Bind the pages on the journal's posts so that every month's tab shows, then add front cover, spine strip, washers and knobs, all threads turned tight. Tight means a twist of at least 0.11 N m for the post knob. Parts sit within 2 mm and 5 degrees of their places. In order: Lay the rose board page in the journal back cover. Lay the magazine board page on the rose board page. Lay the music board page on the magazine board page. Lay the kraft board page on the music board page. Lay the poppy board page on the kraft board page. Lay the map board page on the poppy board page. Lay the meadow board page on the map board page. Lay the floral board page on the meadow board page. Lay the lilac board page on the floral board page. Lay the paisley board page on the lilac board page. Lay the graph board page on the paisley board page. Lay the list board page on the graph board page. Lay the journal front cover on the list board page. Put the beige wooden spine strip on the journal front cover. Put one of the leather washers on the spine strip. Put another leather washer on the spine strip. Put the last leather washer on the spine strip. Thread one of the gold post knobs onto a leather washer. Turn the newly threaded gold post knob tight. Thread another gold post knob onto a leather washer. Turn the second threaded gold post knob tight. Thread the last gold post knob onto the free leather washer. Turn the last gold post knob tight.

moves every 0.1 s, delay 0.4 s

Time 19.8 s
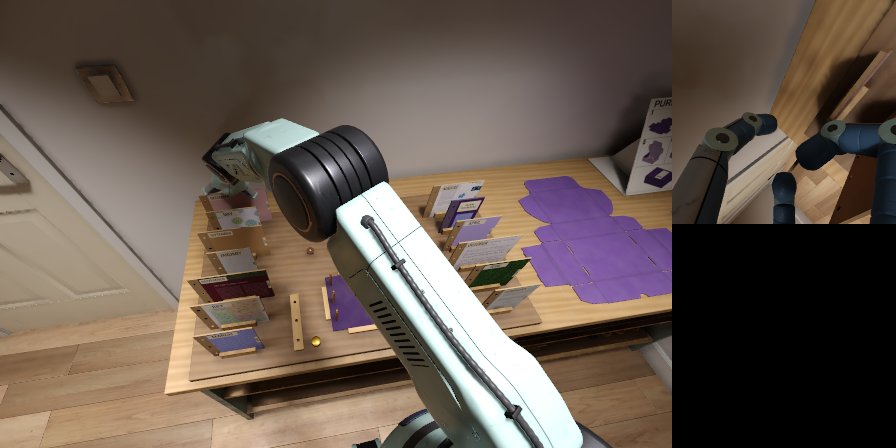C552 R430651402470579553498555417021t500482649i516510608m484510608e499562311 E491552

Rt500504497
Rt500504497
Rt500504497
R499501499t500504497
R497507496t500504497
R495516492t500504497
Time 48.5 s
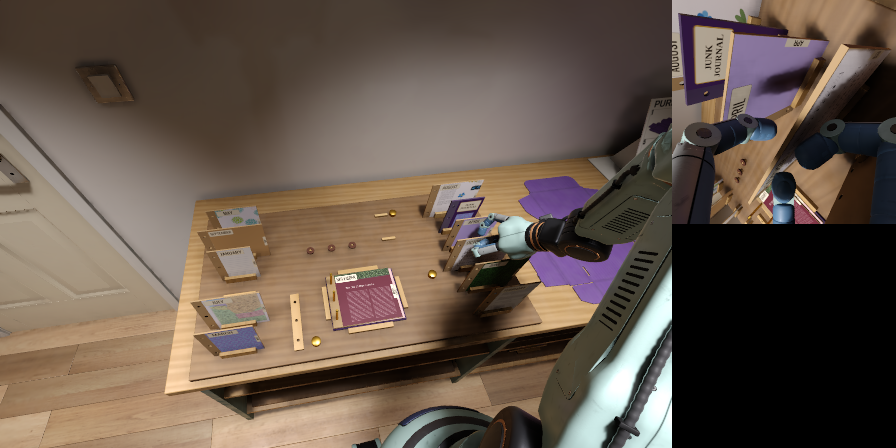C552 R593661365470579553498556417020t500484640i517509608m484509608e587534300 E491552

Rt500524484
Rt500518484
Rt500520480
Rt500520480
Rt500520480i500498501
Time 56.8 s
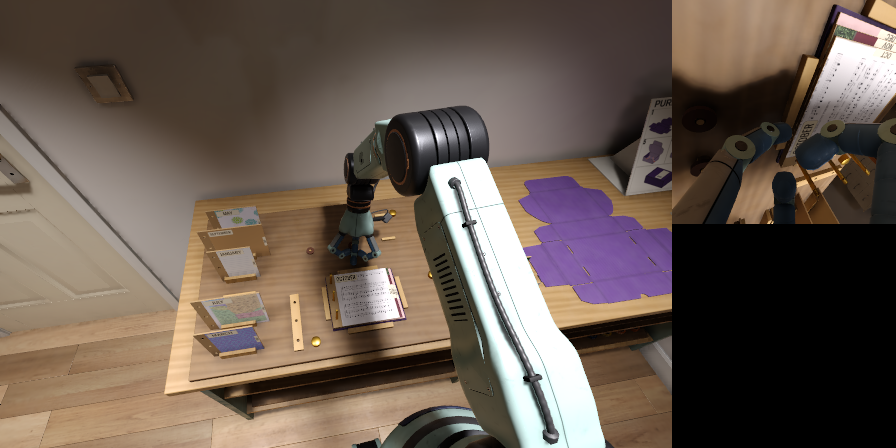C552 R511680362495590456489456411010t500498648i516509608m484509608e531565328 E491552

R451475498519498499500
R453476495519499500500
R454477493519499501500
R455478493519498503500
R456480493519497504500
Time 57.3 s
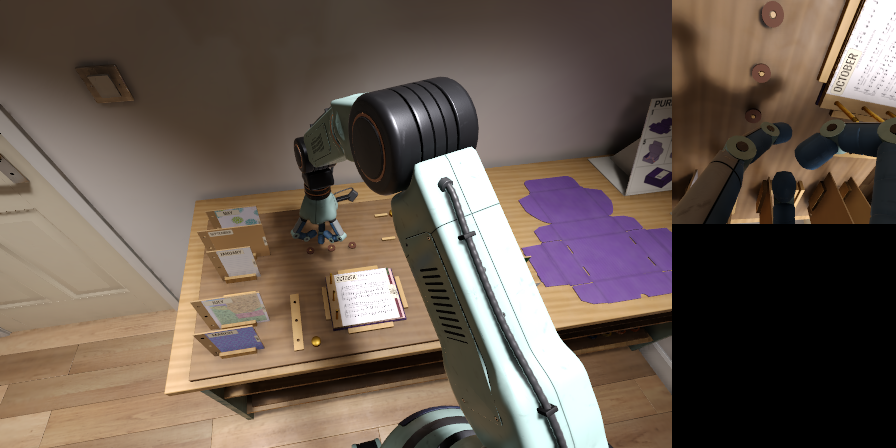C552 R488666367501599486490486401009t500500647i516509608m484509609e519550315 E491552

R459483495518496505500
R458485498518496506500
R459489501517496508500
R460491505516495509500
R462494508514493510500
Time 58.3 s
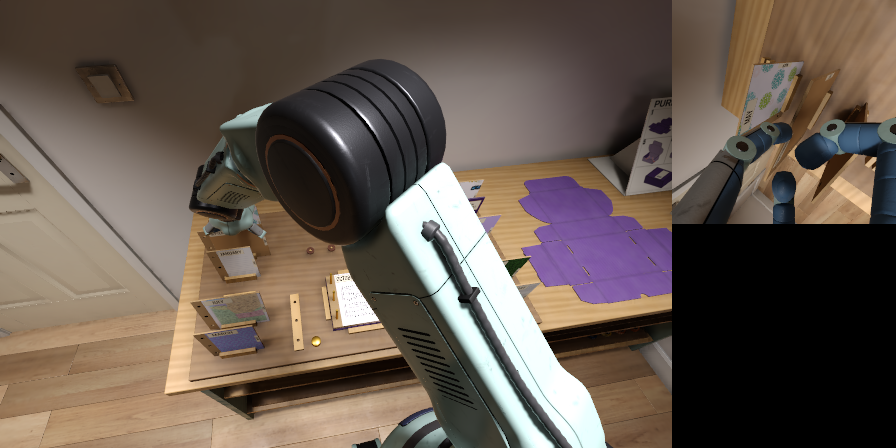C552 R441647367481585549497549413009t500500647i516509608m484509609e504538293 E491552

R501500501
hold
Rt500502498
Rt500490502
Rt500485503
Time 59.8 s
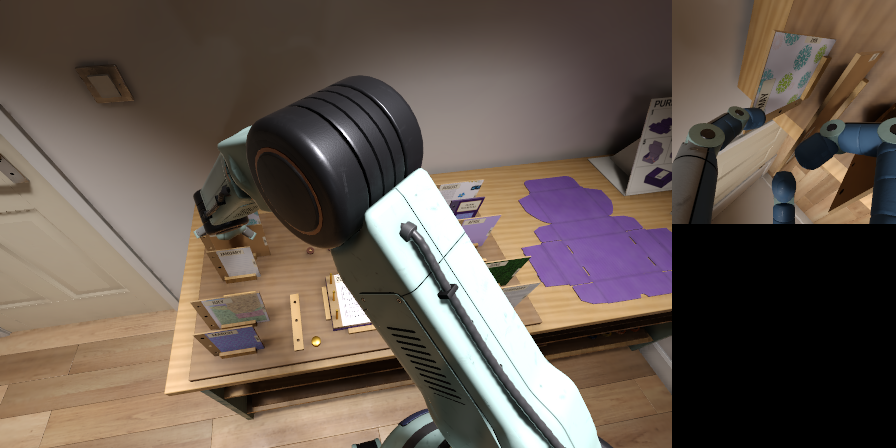C552 R434651369470579553498555417027t500473649i516509608m484509609e502542295 E491552

R500502500t500504497
R500514500t500504497
R500525501t500504496
R499526504t500504497
R499518505t500502498
R500509503
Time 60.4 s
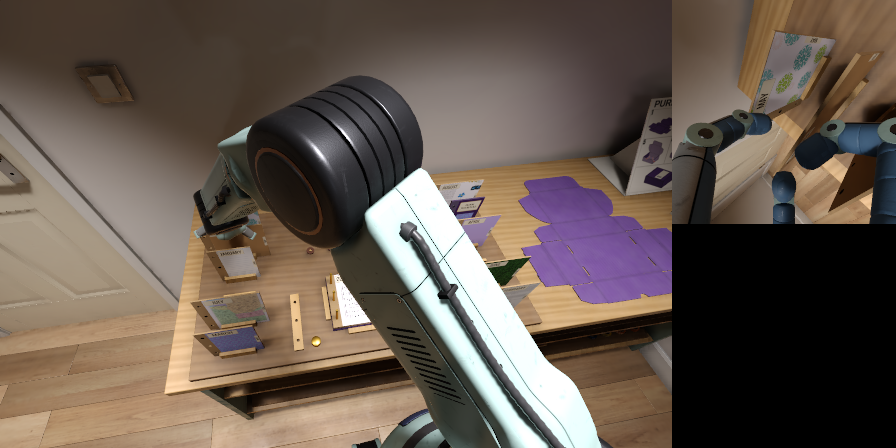C552 R434651369470579553498555417022t500480644i516509608m484509609e501542295 E491552

hold
Rt500500501
Rt500499501
Rt500510501
Rt500520494
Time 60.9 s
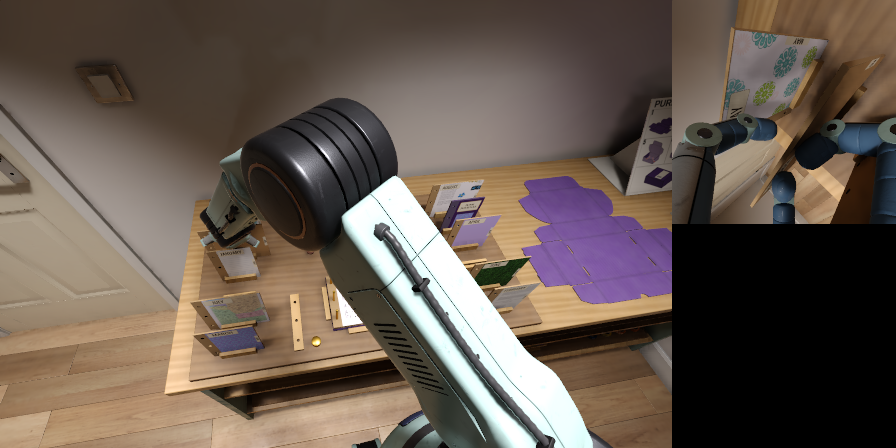C552 R434661371470579553498555417019t500484640i516509608m484509609e498548299 E491552

Rt500524486
Rt500524483
Rt500518484
R500500500t500520480
Rt500520480
Rt500520480
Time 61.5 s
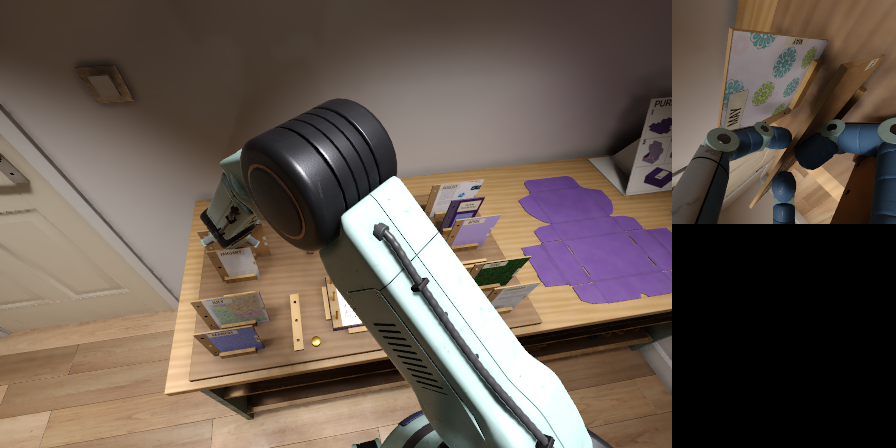C552 R434661371470579553498555417011t500503635i516509608m484509609e498548299 E491552

Rt500520479m500497500
Rt500520479
hold
hold
R501498498504501500500
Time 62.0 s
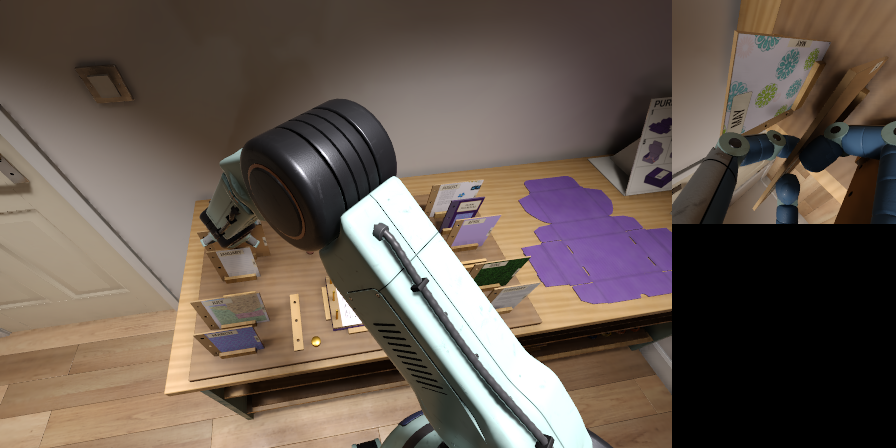C552 R434661371470579554498556417018t500510632i517512608m484513608e498548299 E491552

R501494499510503501500
R501488500515504502500
R501483500516504503500
R500481500517504503500
R502481502515505502500
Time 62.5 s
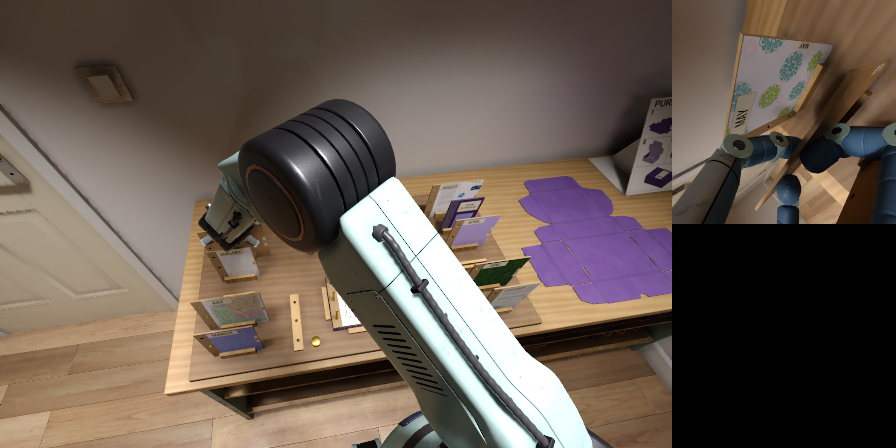C552 R434660371471576559496560420020t500512633i516513607m484513607e498548298 E491552

R510484506503506497500
R520487511491507493500
R532492516486506492500
R541497518485506492500
R547499517484506493500
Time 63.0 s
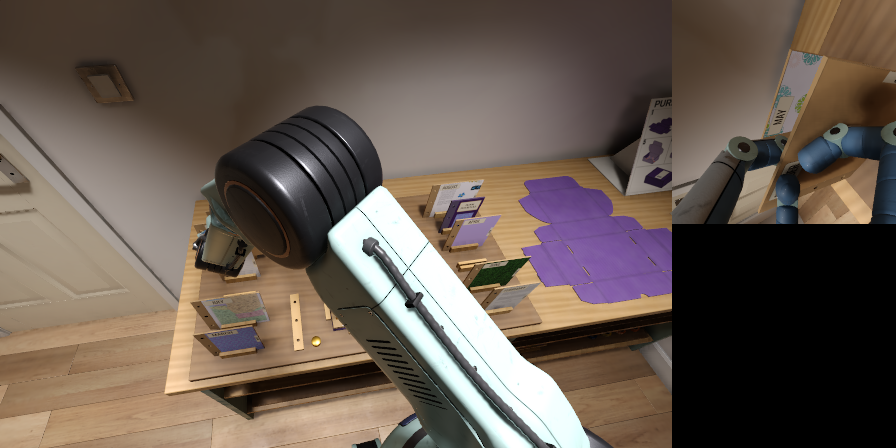C552 R435651373475556579488579440021t500517630i516512607m484512607e495547294 E491552

R550501514485505493500
R550503507484504493500
R547505499483504494500
R541506490482504496500
R535507483481503497500
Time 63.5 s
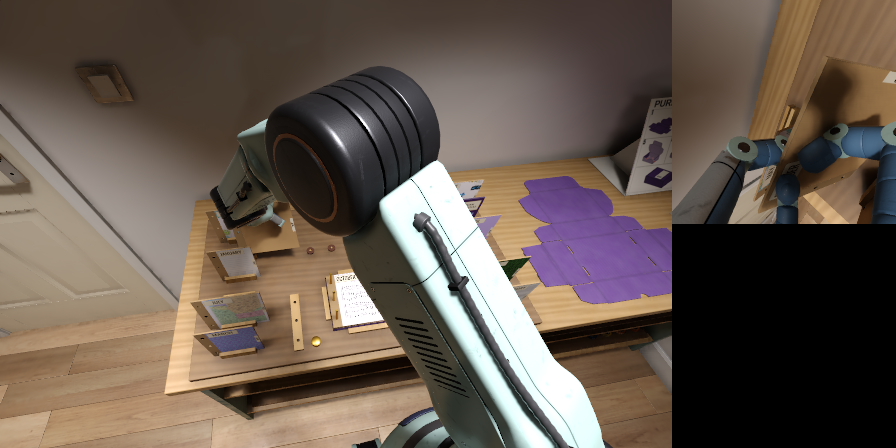C552 R456648381492577564490563423021t500517630i516512607m484512607e505541297 E491552

R531507479481503497500
R530509477480502498500
R529511478480501499500
R529513478480501500500
R529514478480500500500
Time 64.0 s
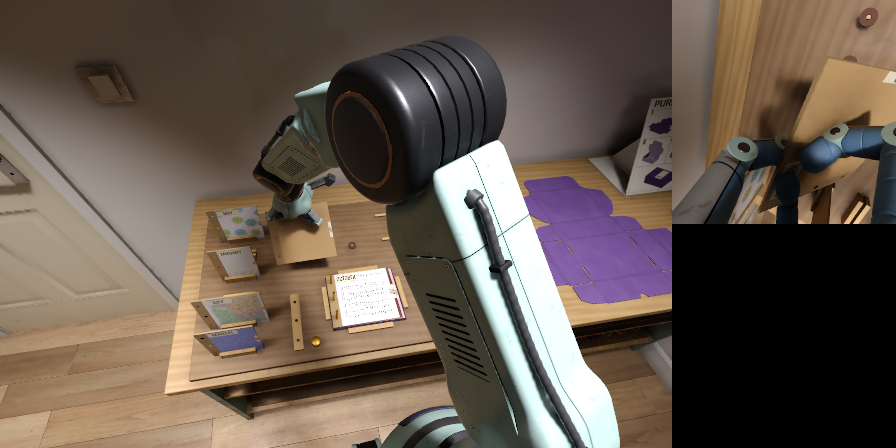C552 R479652377502593536489536408021t500517630i516512607m484512607e516537301 E491552

R529515479480500501500
R529516480481500502500
R529517481481500502500
R528518481481500502500
R526520483481500503500
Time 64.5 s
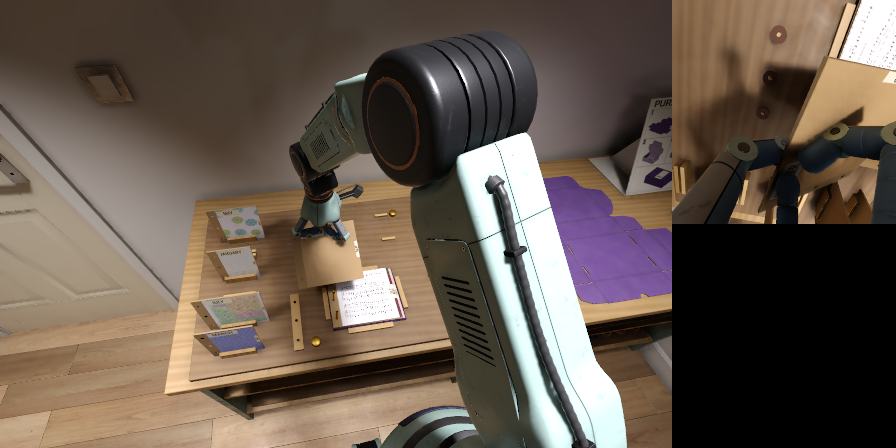C552 R495659365503600502488502401021t500517630i516512607m484512607e523537306 E491552

R523521486481500503500
R519523488482499504500
R511522493488499503500
R505521496493500502500
R502513498
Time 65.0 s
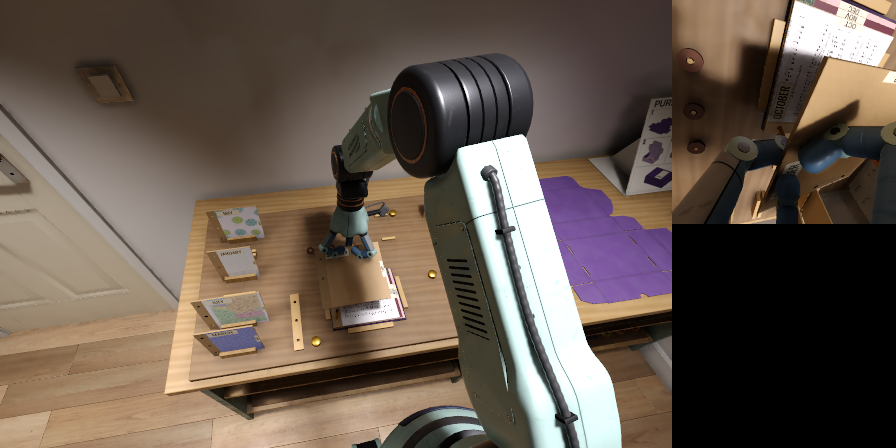C552 R510668354498594467489467406021t500517630i516512607m484512607e530545316 E491552

hold
hold
hold
R500502500500500499500
R501504500
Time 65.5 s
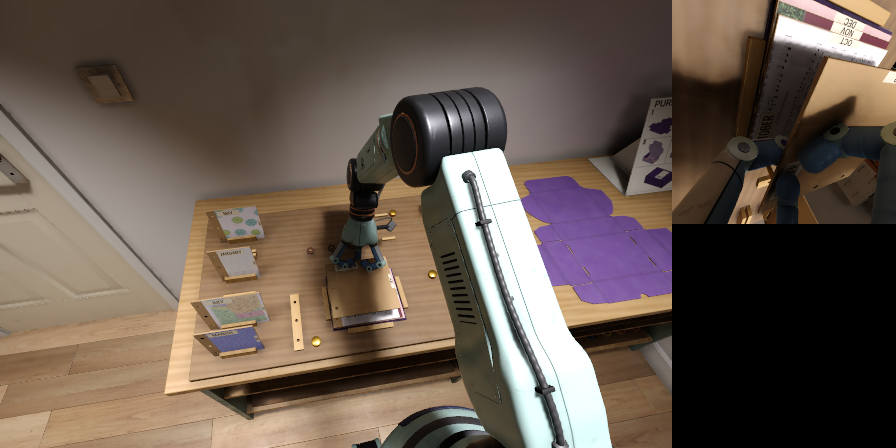C552 R514678351495588452491452413021t500517630i516512607m484512607e533558325 E491552

R501505500
R501505500
R500505500
R500504500
hold
R500501501
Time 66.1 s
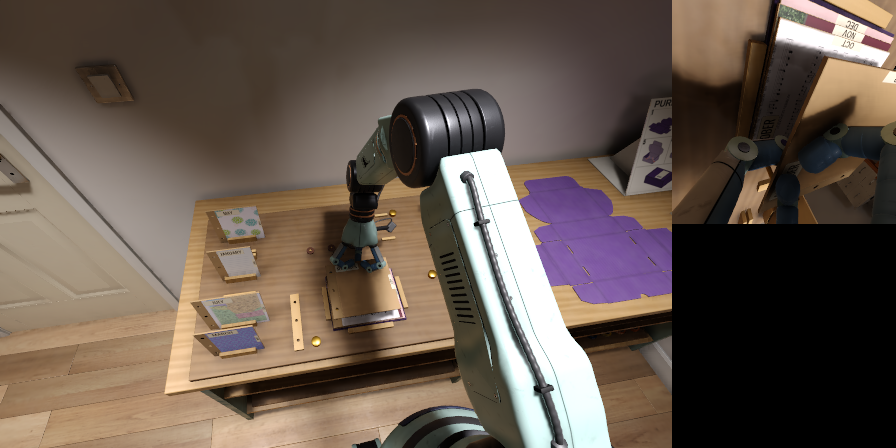C552 R514679351495588452491452413021t500517630i516512607m484512607e532559325 E491552

R499501500
hold
R500501499
hold
R501501500
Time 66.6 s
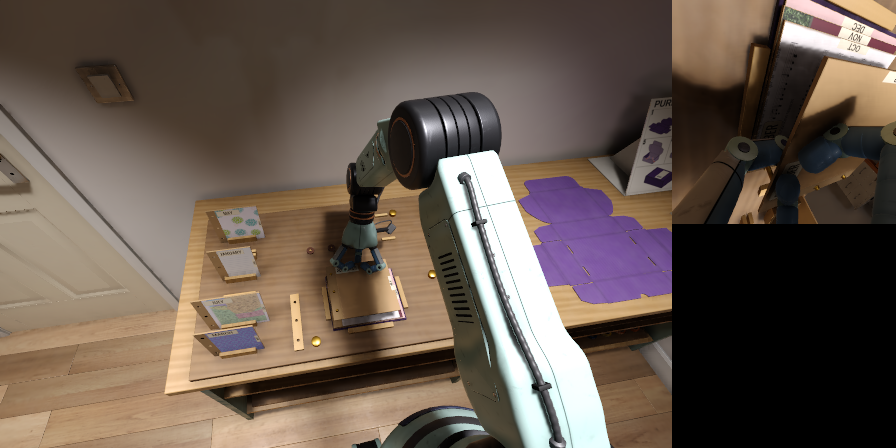C552 R514681351495588452491452413021t500517630i516512607m484512607e532560326 E491552

hold
hold
R499501501
R499503500
R500504500
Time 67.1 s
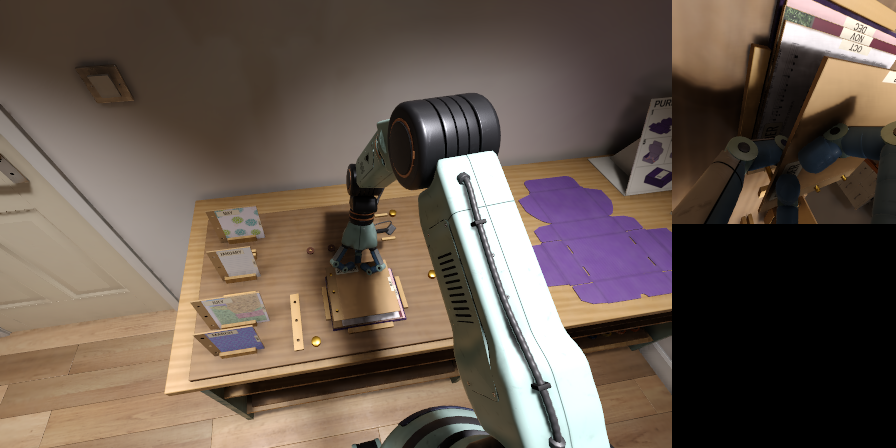C552 R514681350495588452491452413021t500517630i516512607m484512607e532560326 E491552

R500504500
R500505500
R500505500
R500505500
R500504500
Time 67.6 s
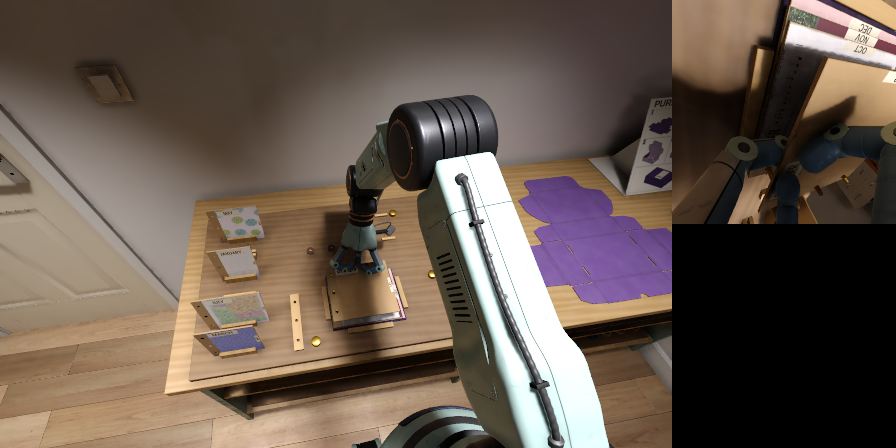C552 R514683351495588452491452413021t500517630i516512607m484512607e532561326 E491552

R500504500
R500505500
R500505500
hold
hold
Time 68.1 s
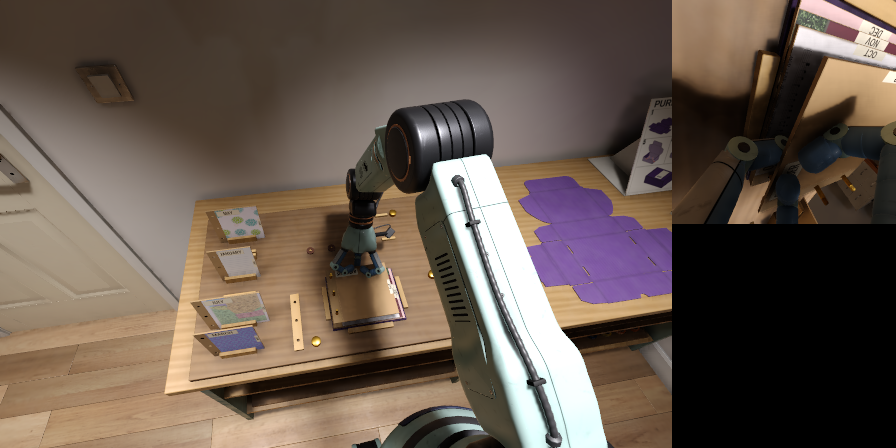C552 R514685351495588452491452413021t500517630i516512607m484512607e532563327 E491552

hold
R499495512t500489514m499498501
R497489524t500479520m499497502
R496484530502500499500t500476519i501497501m499497501
R497483526505500497500t500491506i500499500m500499500
R502485519510499495500t500498501
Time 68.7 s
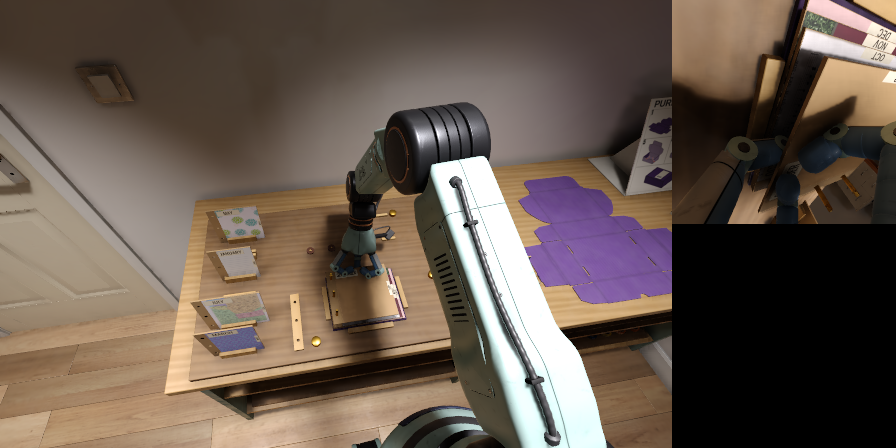C552 R514687351495588452491452413021t500517630i516512607m484512607e532564328 E491552

R508488512515498493500t500503498i500501500
R513490509517497492500t500503498
R516490509518497492500
R518490510517498492500
R520489511518498492500
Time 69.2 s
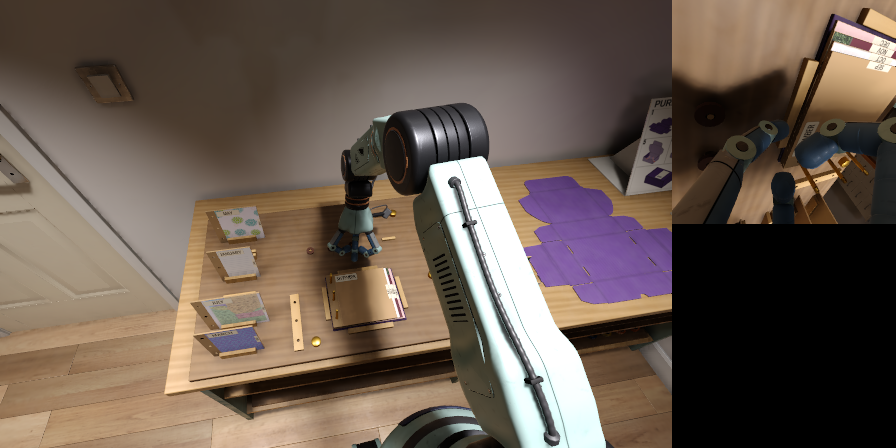C552 R513679363499591460489460409011t500497649i517509608m483509608e531563327 E491552

R523489511518497493500
R525488512518497493500
R528487513518497494500
R529485515518496495500
R532483517518496496500
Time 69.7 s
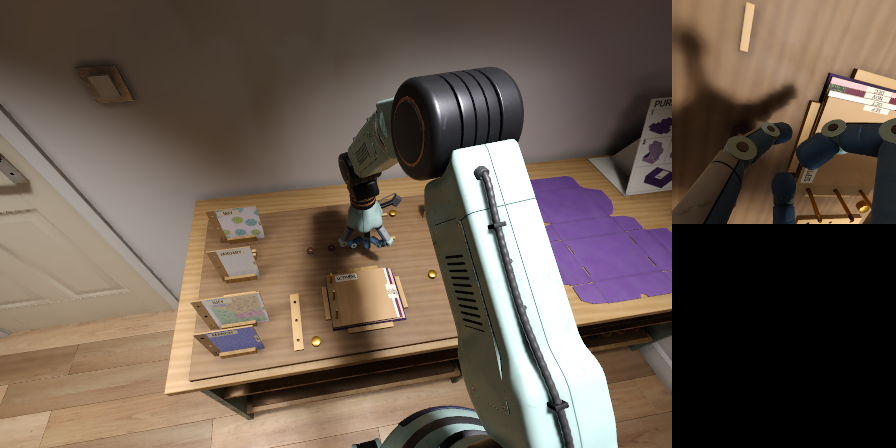C552 R523674370514599491490492401010t500500647i517510609m483509608e532549319 E491552

R536481520518495497500
R539478522517494500500
R540476524515494503500
R540475524513495508500
R540476524511495512500
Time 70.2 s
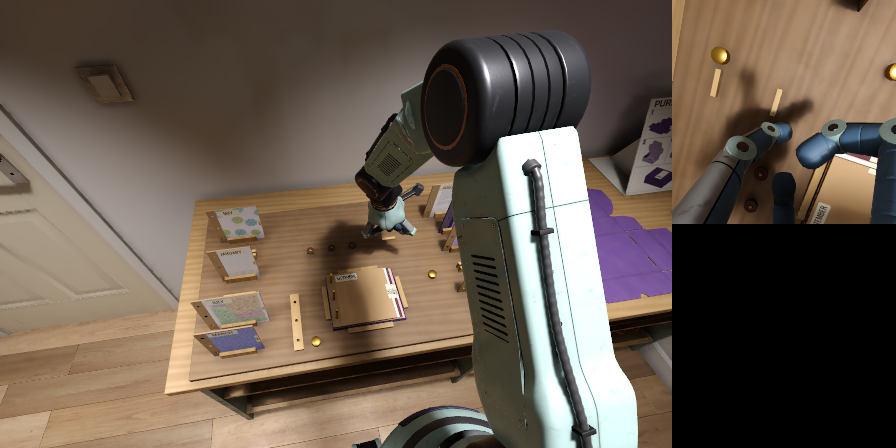C552 R538666379523594525496526404010t500500647i517510609m483509608e537538312 E491552

R539478524510495515500
R538481525510495515500
R540485527509494515500
R543489529507492514500
R543493529502491513500
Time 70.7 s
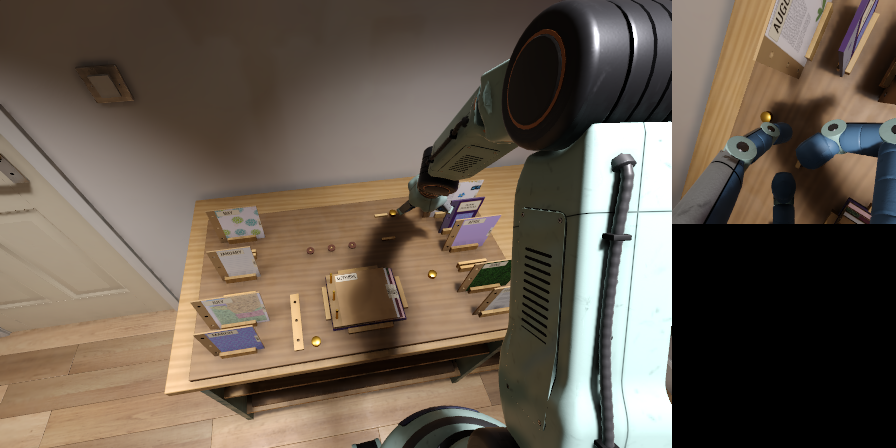C552 R560654392510586551501551414010t500500647i517510609m483509608e553531307 E491552

R538499525497490512500
R524509515495492508500
R510516506496496504500
R501511502
hold
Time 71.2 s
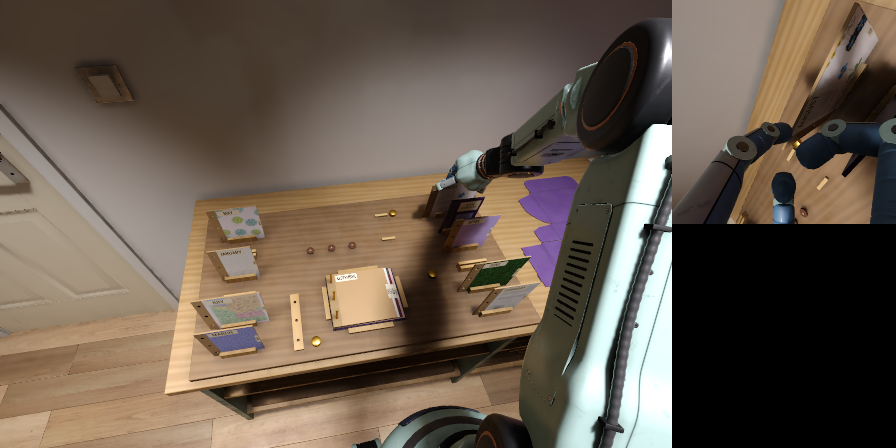C552 R580646407481578560496561420010t500500647i517510609m483509608e572537310 E491552

hold
R500500500
Rt500502498
Rt500489502
Rt500485503
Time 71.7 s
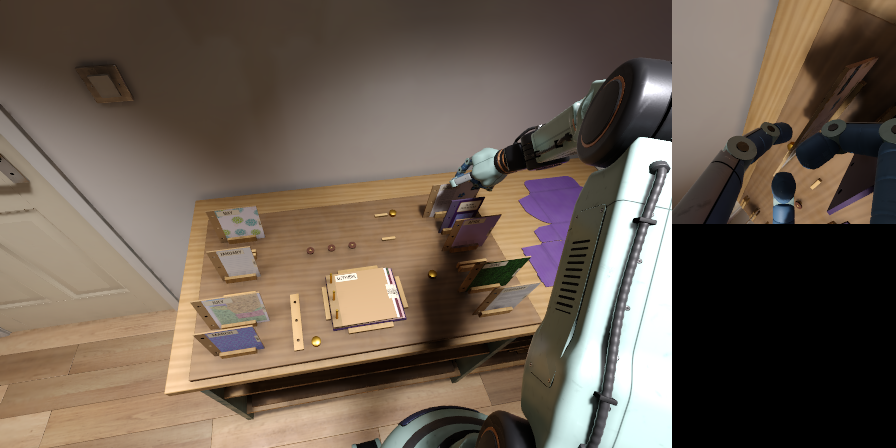C552 R587651410470579554498556417010t500500647i517510609m483509608e579546315 E491552

Rt500486503
Rt500485502
Rt500485501
Rt500488500
Rt500495499
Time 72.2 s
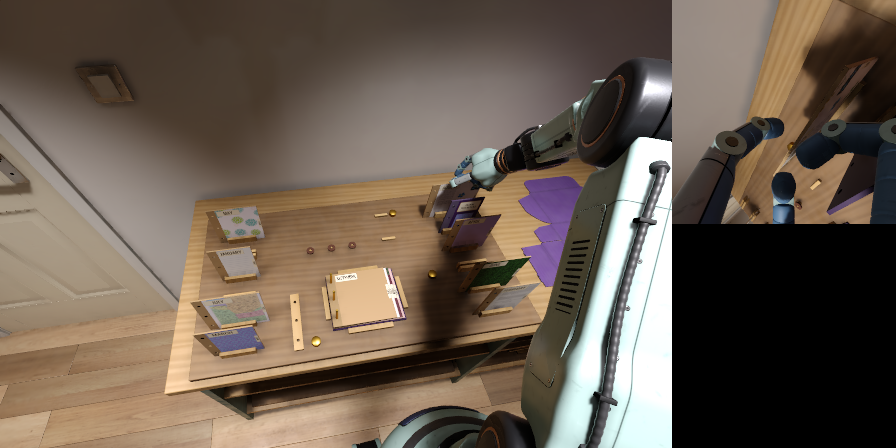C552 R587651410470579554498556417017t500489649i517510609m483509608e579546315 E491552

Rt500500498
Rt500503498
Rt500504498
Rt500504497
Rt500504497
R500502500t500504497
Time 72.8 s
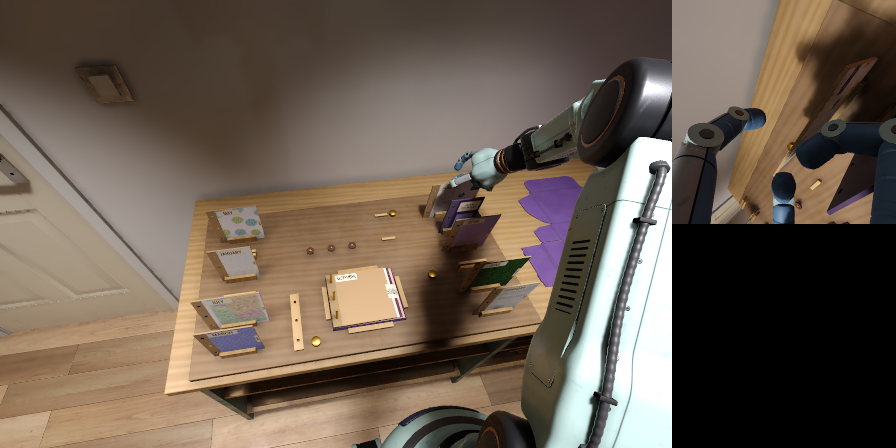C552 R587651410470579554498556417027t500473649i517510609m483509608e579546315 E491552

R499510501t500504497
R498518502t500504497
R498519502t500504497
R499517501
R499513502t500501499
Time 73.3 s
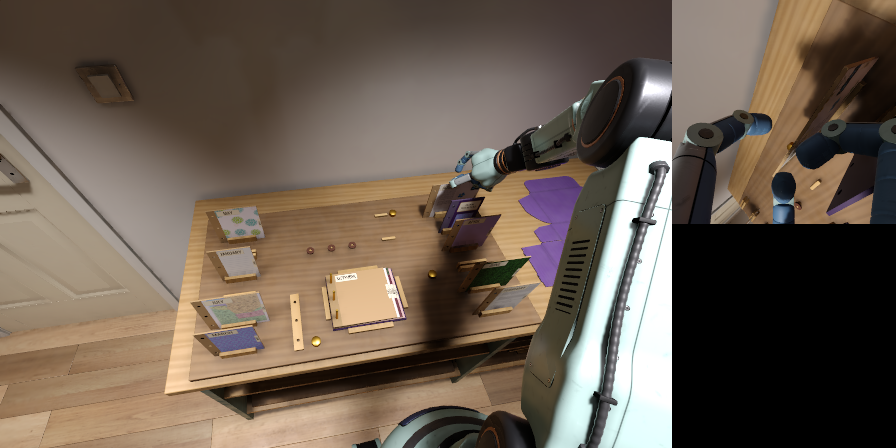C552 R587651411470579554498556417023t500480644i517510609m483509608e579546315 E491552

R499510504
R500506503
Rt500499501
hold
hold
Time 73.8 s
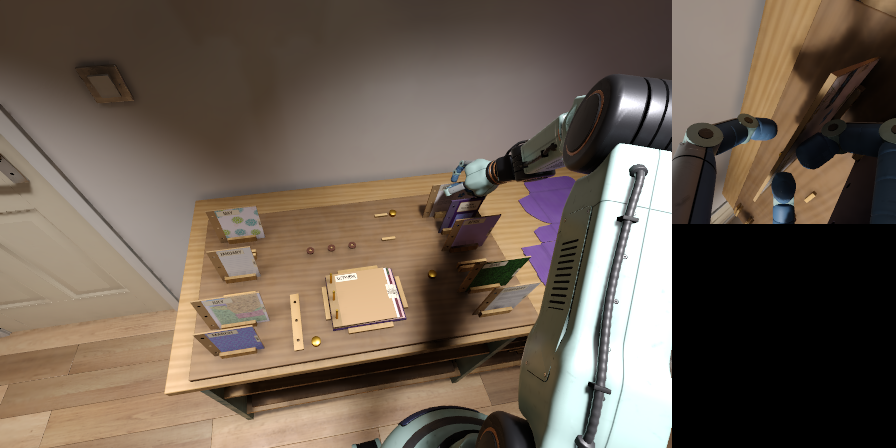C552 R586660412470579554498556417020t500485641i517510609m483509608e580551319 E491552

Rt500518497
Rt500523489
Rt500524485
Rt500522483
Rt500521481
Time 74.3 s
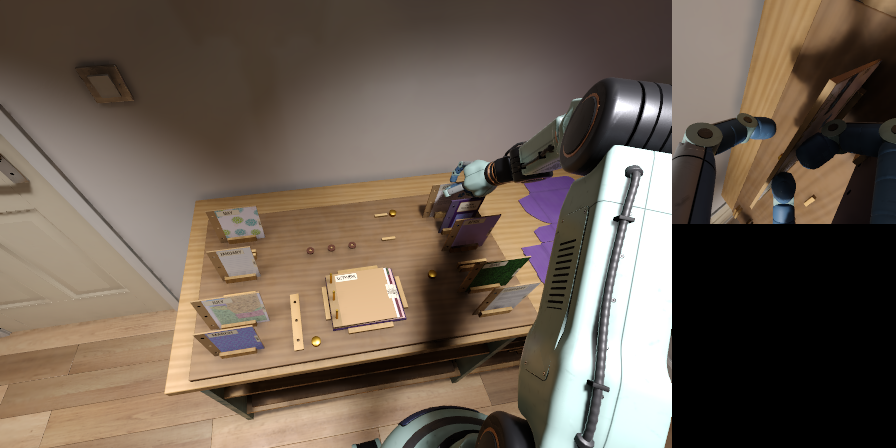C552 R586661412470579554498556417020t500484642i517510609m483509608e580553320 E491552

Rt500520480
R500500499499499500500t500520480
Rt500520479
hold
Rt500520479
